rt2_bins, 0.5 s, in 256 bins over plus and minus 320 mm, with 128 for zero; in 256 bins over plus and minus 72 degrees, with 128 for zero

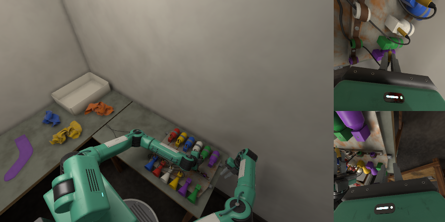R 682 -310 105, -48 21 -85, 15 -94 -32, 22. L 678 -131 94, 74 -9 -67, 64 42 65, 10. Base. Camera 154 -285 1145, 48 44 -76, 69 -73 1

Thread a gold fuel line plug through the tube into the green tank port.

0 128 128 128 128 128 128 204 136 127 127 70 158 185 255 128 128 128
